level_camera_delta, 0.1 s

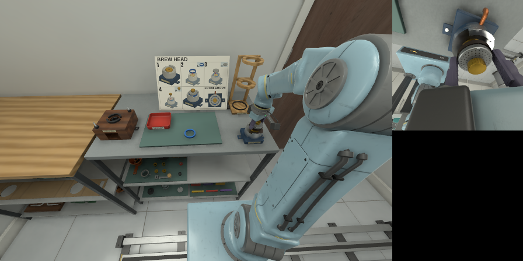R 255 420 418, -1 100 0, 85 1 53, 57. Base. Camera 516, 0 73 68, 100 0 0

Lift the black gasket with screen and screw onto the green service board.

R499495500501500499495 B500500500
